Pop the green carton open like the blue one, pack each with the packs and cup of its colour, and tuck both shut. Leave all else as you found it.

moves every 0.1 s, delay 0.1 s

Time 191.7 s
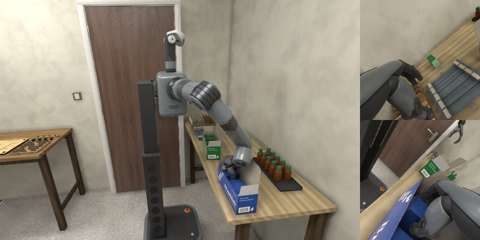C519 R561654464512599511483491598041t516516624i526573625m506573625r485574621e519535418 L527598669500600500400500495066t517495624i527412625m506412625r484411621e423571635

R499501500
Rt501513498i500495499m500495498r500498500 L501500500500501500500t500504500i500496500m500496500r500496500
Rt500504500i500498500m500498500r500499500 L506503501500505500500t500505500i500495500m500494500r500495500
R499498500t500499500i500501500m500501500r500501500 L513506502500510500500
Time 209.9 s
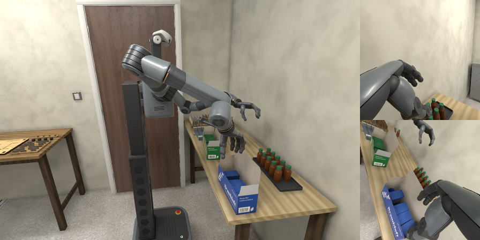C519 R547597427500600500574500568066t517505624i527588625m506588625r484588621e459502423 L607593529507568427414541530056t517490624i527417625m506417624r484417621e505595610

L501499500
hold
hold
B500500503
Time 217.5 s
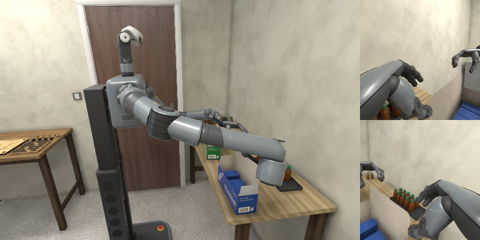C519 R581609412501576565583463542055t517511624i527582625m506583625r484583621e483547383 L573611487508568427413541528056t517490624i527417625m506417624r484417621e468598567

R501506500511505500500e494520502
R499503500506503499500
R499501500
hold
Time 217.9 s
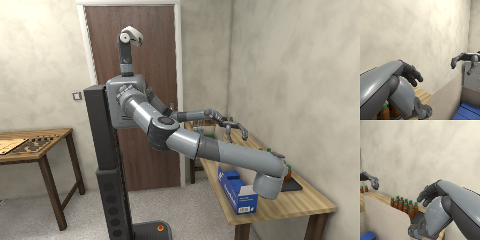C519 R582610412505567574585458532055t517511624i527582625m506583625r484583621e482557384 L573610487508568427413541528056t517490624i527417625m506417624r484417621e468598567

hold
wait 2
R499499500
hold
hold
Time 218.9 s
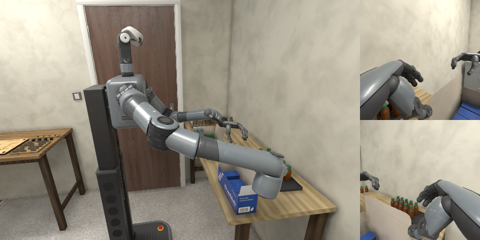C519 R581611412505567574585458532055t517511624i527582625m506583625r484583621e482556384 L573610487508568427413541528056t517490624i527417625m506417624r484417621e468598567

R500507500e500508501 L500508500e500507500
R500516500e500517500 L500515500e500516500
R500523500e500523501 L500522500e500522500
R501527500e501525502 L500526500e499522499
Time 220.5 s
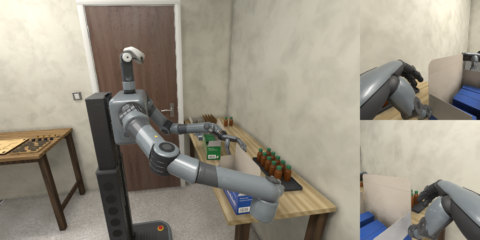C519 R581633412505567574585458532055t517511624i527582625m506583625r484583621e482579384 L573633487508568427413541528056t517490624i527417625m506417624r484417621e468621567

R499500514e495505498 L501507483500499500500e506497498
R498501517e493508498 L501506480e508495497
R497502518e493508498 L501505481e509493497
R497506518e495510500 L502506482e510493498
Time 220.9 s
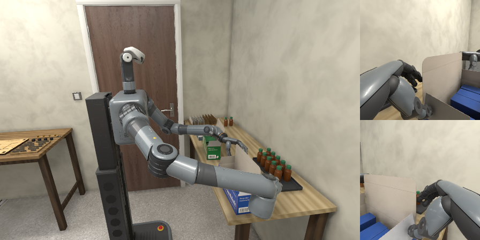C519 R581633417505567574585458532055t517511624i527582625m506583625r484583621e480581383 L574635481508568427413541528056t517490624i527417625m506417624r484417621e471619566

R497510515e495512501 L501510486e508495498
R493509508e492511499 L496510491e500501499
R488506503e487509496 L489506494e492507499
R482503499e483506493 L482502496e485511500
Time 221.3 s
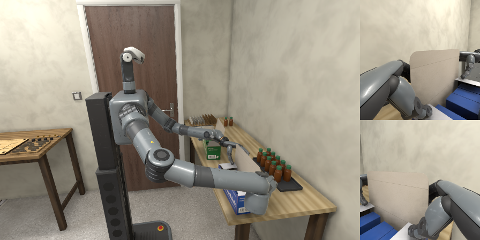C519 R580637423505567574585458532055t517511624i527582625m506583625r484583621e477585383 L574639475508568427413541528056t517490624i527417625m506417624r484417621e473617565

R478500497e480503491 L478500497e482513500
R477498496e478502490 L477498497e480513501
R479498497e479502491 L478497497e481512500
R483494496e481500493 L482494498e485509501
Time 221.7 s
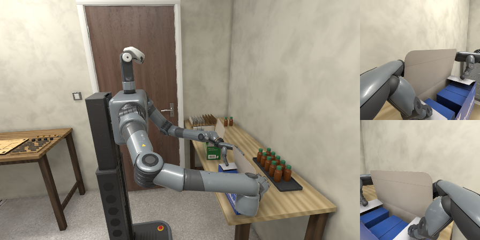C519 R571637422505567574585458532055t517511624i527582625m506583625r484583621e468587379 L565639473509568427413541527056t517490624i527417625m506417624r484417621e466623565

R486490495e483500494 L484491500
R483492491e481500494 L481493505
R479497487e479501494 L476497509
R479503485e480507497 L475503512
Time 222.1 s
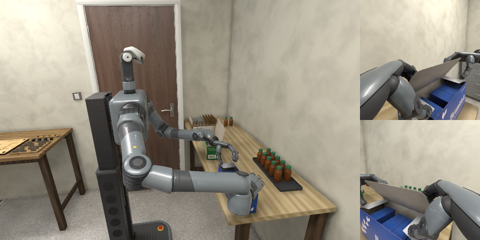C519 R564634420505567574585458533055t517511624i527582625m506583625r484583621e459586376 L557636474509568427413541528056t517490624i527417625m506417624r484417621e459626567

R481507485e482511500 L477507512
R486509487e486512502 L483509510
R492508491 L489508508
R497505495 L495505504
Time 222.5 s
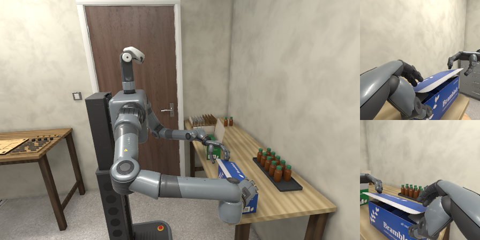C519 R555636414505567574585458533055t517511624i527582625m506583625r484583621e451590376 L547638479509568427413541528057t517490624i527417625m506417624r484417621e450629572

R499502499
hold
hold
R499498491t500497500i500503500m500502500r500502500e499505502 L497498507
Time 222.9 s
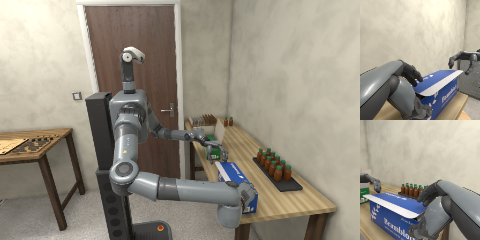C519 R555638413504567574585458533055t517511624i527582625m506583625r484583621e450591376 L546640480509568427413541528057t517490624i527417625m506417624r484417621e448629573

R499497482t500492500i501508500m500508500r499508500e498508503 L493497514
R499496479t500487500i501513500m500513500r499513500 L493496518
R499494482t500484500i501516500m500516500r499516500 L495495516
R500488494498497497500t500487499i501512499m500513499r499512500 L497496510
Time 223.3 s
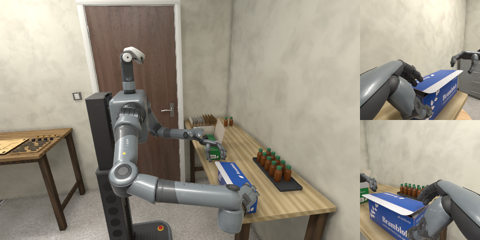C519 R554637407504567574585458533070t517504624i528591625m506591625r484591621e450593377 L544638485509568427413541528057t517490624i527417625m506417624r484417621e446629577

R501483509495495494500i501506500
R501477521492493492500m500503500
R499473528490491491500r500501500
R498474532489490490500
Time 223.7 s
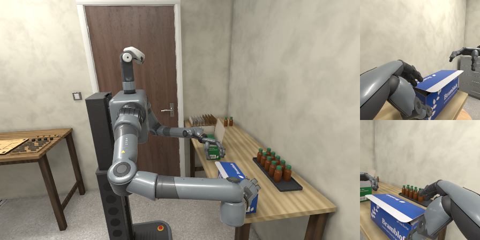C519 R554630409505572570579455541096t517491623i529603624m506603624r482602621e449590376 L543638487508568427413541528057t517490624i527417625m506417624r484417621e445628580

R497477534489490490500e502481494
R498482533489490490500
R498487532489490490500
R499492531489490490500
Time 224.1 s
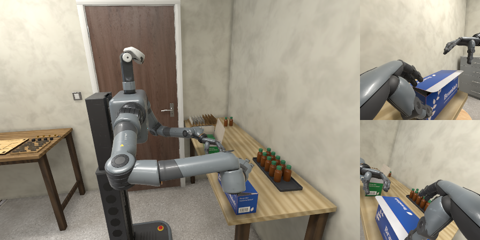C519 R554620423506582557564453561096t517491623i529603625m506604625r482603621e450582373 L543637487508568427413541528057t517490624i527417625m506417624r484417621e445628580

R499496529489490491500
R501500527490490491500
R502503524490490491500e514494502
R502504518491491492500
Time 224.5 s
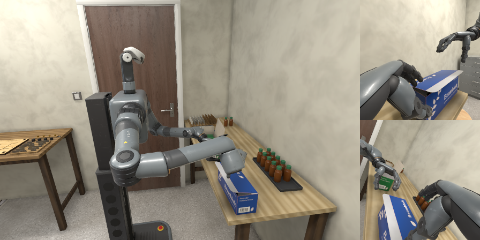C519 R554619435510589543548457577096t517491623i529603625m506604625r482603621e455580373 L543637487509568427413541528057t517490624i527417625m506417624r484417621e445628580

R502504511493493494500
R501503506496497497500
hold
hold
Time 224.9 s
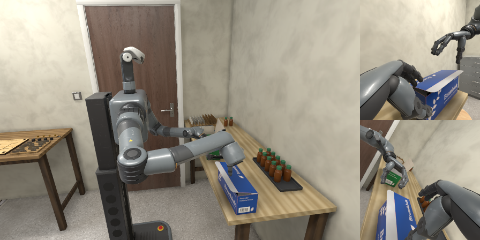C519 R555621440514593535536463585096t517491623i529603625m506604625r482603621e459578374 L543637487508568427413541528057t517490624i527417625m506417624r484417621e445628580

hold
R500512499
R500524499
R498528499
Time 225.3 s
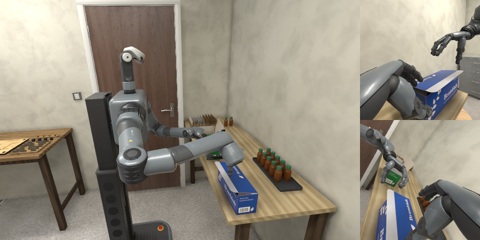C519 R555622440514593534536463585096t517491623i529603625m506604625r482603621e459579374 L543637487508568427413541528057t517490624i527417625m506417624r484417621e445628580

R497527499
R495526499500499500500
R494525500e497509502
R495523500
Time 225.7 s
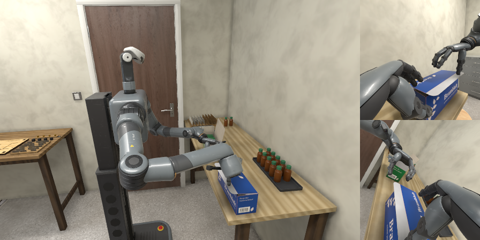C519 R554634440514593535536462586096t517491623i529603625m506604625r482603621e458586376 L543637487508568427413541528057t517490624i527417625m506417624r484417621e445628580

R497521500
R499519500
R500517500
R500511500
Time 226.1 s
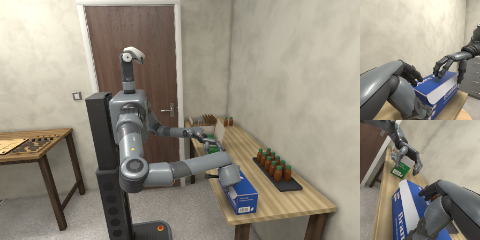C519 R552644440514593535535463586096t517491623i529603625m506604625r482603621e457590377 L543637487508568427413541528057t517490624i527417625m506417624r484417621e445628580

R500502500
R501494500m500499500
R503487501
R505483501
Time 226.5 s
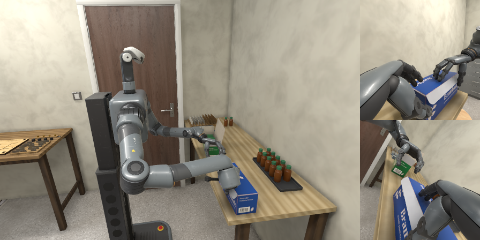C519 R553646440514593535536462586096t517491623i529603625m506603625r482603621e457591378 L543637487508568427413541528057t517490624i527417625m506417624r484417621e445628580

R505483501
R506484501
R507486501e505493499
R508490501e507494500
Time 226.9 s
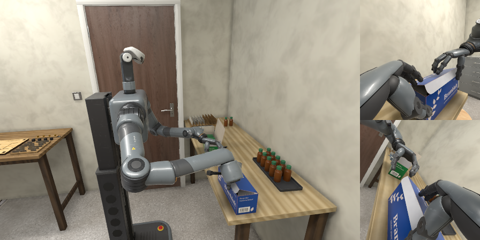C519 R555638440514593535535463586096t517491623i529603625m506603625r482603621e459588377 L543637487508568427413541528057t517490624i527417625m506417624r484417621e445628580

R509494502499500500500
R507500504493500503500
R504505505487500505500
R501506504486500505500
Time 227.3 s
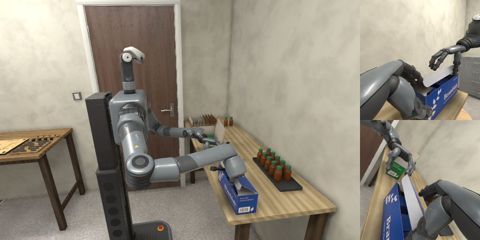C519 R558636441512594531536467587096t517491623i529603625m506603625r482603621e463585377 L543637487509568427413541528057t517490624i527417625m506417624r484417621e445628580

R500506503488500504500
R500505503490500504500
R501504502492500503500
hold
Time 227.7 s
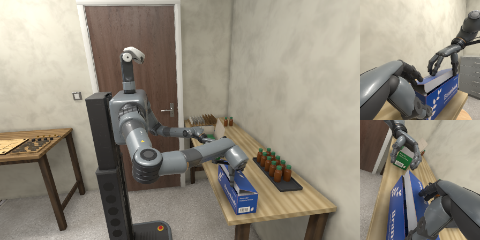C519 R558639442505599513538486591096t517490623i529603624m506603625r482603621e469581378 L543637487509568427413541528056t517490624i527417625m506417624r484417621e445628580

R500501501498501500500
R498501501499505500500
R496501501500508500500
R496500501500507500500
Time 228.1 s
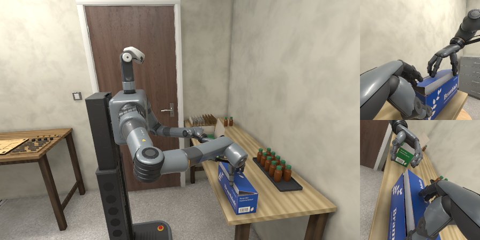C519 R558639442504600509542490590096t517490623i529603624m506603625r482603621e469580378 L543637487508568427413541528056t517490624i527417625m506417624r484417621e445628580

R497499500i500499500
R498497500500501500500
R497494500
R493492498498500501500
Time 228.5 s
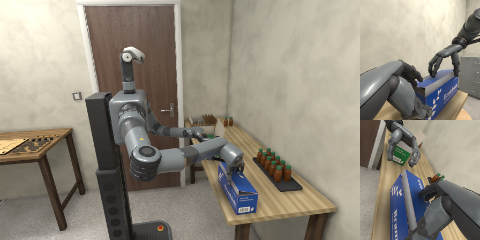C519 R557639442505600509547490588096t517490623i529602625m506603625r482603621e467578377 L543637487508568427413541528056t517490624i527417625m506417624r484417621e445628580

R489491496496500502500
R487492497495500503500
R488495499496500503500
R494498499
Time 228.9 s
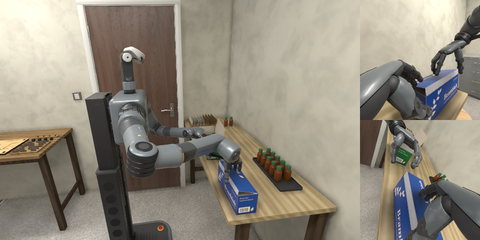C519 R553635441502600504548496588096t517490623i529602624m506603625r482603621e465573375 L543637487508568427413541528056t517490624i527417625m506417624r484417621e445628580

R499499500499500500500
R500500500
hold
hold
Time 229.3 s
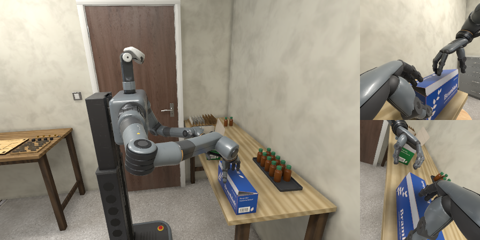C519 R551635441501600502548498588096t517490623i529602624m506603625r482603621e465571375 L543637487508568427413541528056t517490624i527417625m506417624r484417621e445628580

R499509500499500501500
R498517500
R499517500
R500513500499500500500
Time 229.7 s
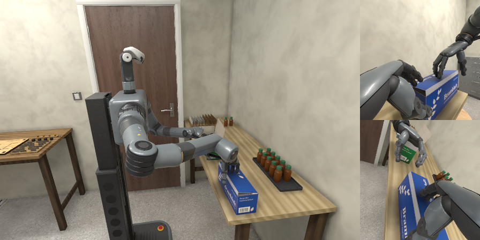C519 R550638441500600501548499588096t517490623i529602624m506603625r482603621e465573375 L543637487509568427413541528056t517490624i527417625m506417624r484417621e445628580

hold
R499502500
R500494500
R500485500e500488498
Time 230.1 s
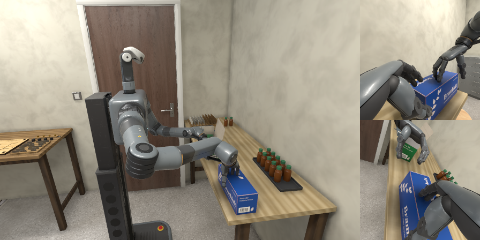C519 R551641441501600500548499588096t517490623i529602624m506603624r482603621e465575375 L543637487509568427413541528056t517490624i527417625m506417624r484417621e445628580

R500479500e501483498
R499479500e499487498
R500486500
hold
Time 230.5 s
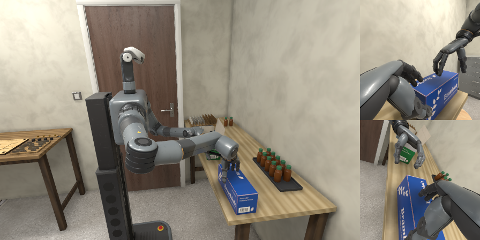C519 R551634441500600500548500588096t517490623i529602624m506603625r482603621e465570375 L543637487508568427413541528056t517490624i527417625m506417624r484417621e445628580

hold
hold
R500499506503504500500t500506501i500496500m500497500r500498500 L499488505
R500497514506508501500t500512501i499491500m500492500r501492500 L499475511501499501500
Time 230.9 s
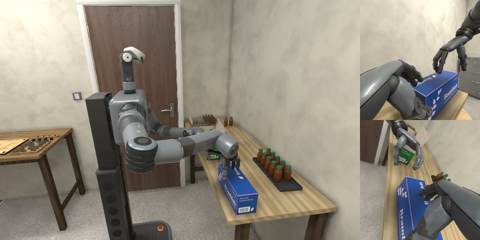C519 R551633440500600500548500588095t517490623i529602624m506603625r482603621e465569375 L543637487508568427413541528056t517490624i527417625m506417624r484417621e445628580

R501496521508511501500t500514501i499487500m500488500r501489500 L500467522
R502496526509513501500t500511500i499488500m500488500r501489500 L501466532502499500500
R503496530510514502500t500503500i499495500m500489500r501489500 L503468539503499500500
R503497531510514502500t500504500i500495500m500495500r500496500 L506472543503499500500
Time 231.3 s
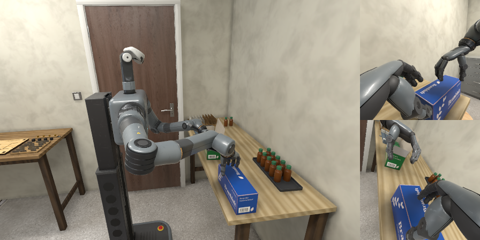C519 R551631449500599511561492579068t517505624i527588625m506591625r483592621e465571375 L544625496509569428412540527056t517490624i527417625m506417624r484417621e446625586

R503498531510514501500t500501500i500499500m500501500r500496500 L508476545502499500500
R503498531510514501500t500506500i500497500m500501500 L509479546502499500500
R504499532510515501500t500500499i500499500m500498500 L510481547502498501500
R505499533510515500500t500501500i500498500m500499500 L511483547
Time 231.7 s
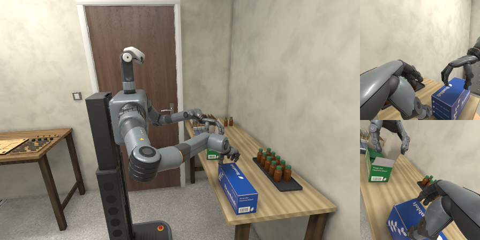C519 R553630463501597526576482562062t517508624i527585625m506587625r484585621e467580377 L547614516511572431412539527056t517490624i527417625m506417624r484417621e446615600

R505500534510514500500t500507500i500495500m500496500 L512485548501498500500
R505501534510514501500t500501500i500500501m500498500 L513487549
R505502535510515500500i500501500m500499500 L513489549501498500500
R506503537510515500500 L514491549501498500500
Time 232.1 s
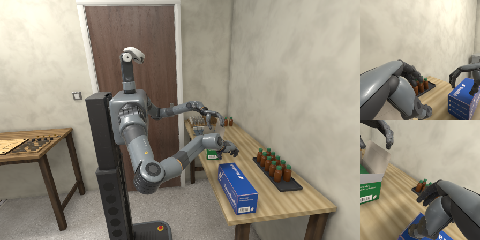C519 R556630478507592539588476541054t517512624i527582625m506584625r484585621e468599385 L553607537512573433411538525056t517490624i527417625m506417624r484417621e445606609

R507504539510514500500 L514493549501498500500
R507504540511514499500i500501500 L514495550501498500500
R506504541511514499500 L514498550500498500500
R505504543510514499500 L514500550500497500500
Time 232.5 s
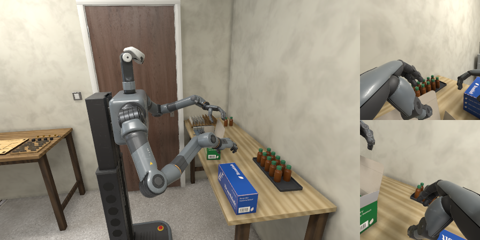C519 R559632495517584551594471517057t517510624i527583625m506584625r484585621e466619404 L559603558514574434410538523056t517490624i527417625m506417624r484417621e445601612

R505503544510514498500 L513503550500497500500
R505503543511514498500e487521558 L513507550499497500500
R503502537509511499500e489513548 L512512549498497499500
R502500529507508499500e495506533 L510517547499497499500
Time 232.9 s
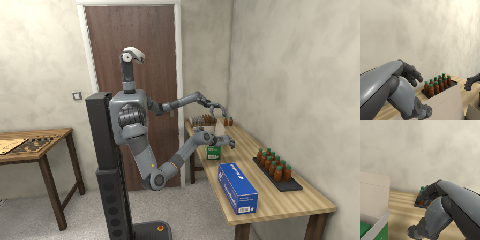C519 R563633514530575559595469492058t517510624i527584625m506584625r484585621e462632429 L565604580517573433410539519056t517490624i527417625m506417624r484417621e449599612

R501500515504505499500e499501516 L507525543498496500500
R500500504 L504532537497496500500
R500500499 L499539528497496499500
L493544519497496500500
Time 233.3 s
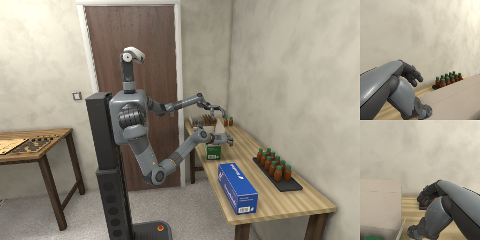C519 R564633523536571561593469482058t517510624i527584625m506584625r484585621e461633439 L569615599521570431409540512056t517490624i527417625m506417624r484417621e453600610

L490540509497497500500
L490531502498498500500
L494517499499499500500
L498505498
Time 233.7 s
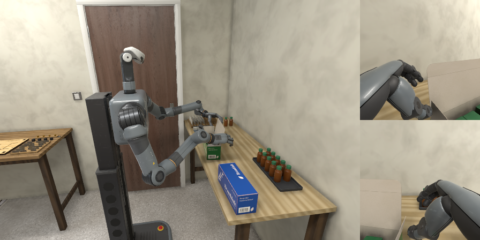C519 R564633522536571561593468482058t517510624i527584625m506584625r484585621e461633438 L566632604525566429409541507056t517490624i527417625m506417624r484417621e451606606

hold
hold
R496502512e507498499 L498502497500499500500
R492505524500499500500e515496498 L495504494
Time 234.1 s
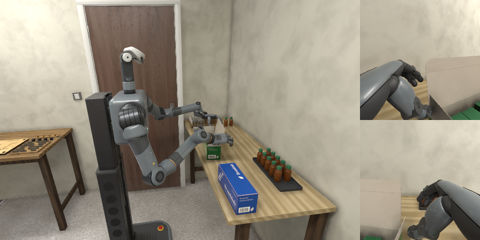C519 R564633522536571561593468482058t517510624i527584625m506584625r484585621e461633438 L565633604525566429409541506056t517490624i527417625m506417624r484417621e451606606

R493504525e518494500 L496504488
R497503521e517494501 L499503483
R499507518e516494502 L500506482
R498511515e513495501 L499510485
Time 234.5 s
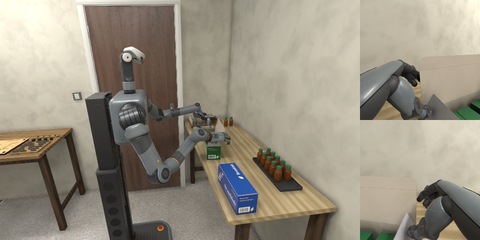C519 R561635532535571561593468483058t517510623i527584625m506584625r484585621e468631438 L564635599525566429409541506056t517490624i527417625m506417624r484417621e447609605

R494509509e504498500 L495509491
R489505504e495502499 L489507496
R485502501e491504498 L483502498
R483500500e490504497 L479500499
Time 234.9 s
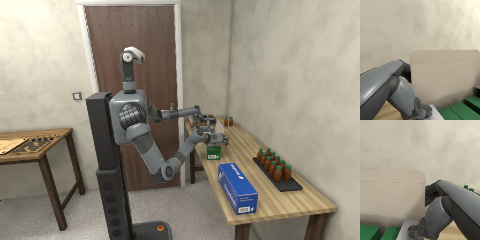C519 R559639536535571561593468483058t517510624i527584625m506584625r484585621e470630439 L562638595525566430409541506056t517490624i527417625m506417624r484417621e444611605

R483499499e490503496 L479498499
R484497499e491503496 L480497500
R486494498e492502496 L483494501
R486490498e493502496 L485491502
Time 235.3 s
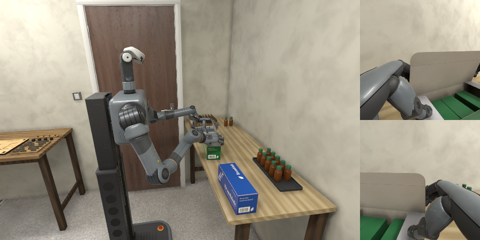C519 R552638536535571561593468483058t517510624i527584625m506584625r484585621e466631437 L553638595526566430409541506056t517490624i527417625m506417624r484417621e434612606

R482493497e491503495 L482492504
R478497496e487504493 L477497507
R477502495e484503492 L476503509499500500500
R479507495e484503491 L479507510
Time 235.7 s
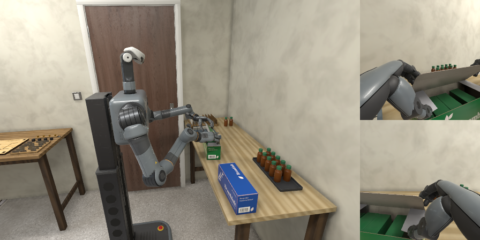C519 R544636535535571561593468483058t517510624i527584625m506585625r484585621e461633435 L545635597525566430409541506056t517490624i527417625m506417624r484417621e426611608

R485509496e487502492 L485509508
R491508497e491501494 L491508505
R496505498 L496505502
hold
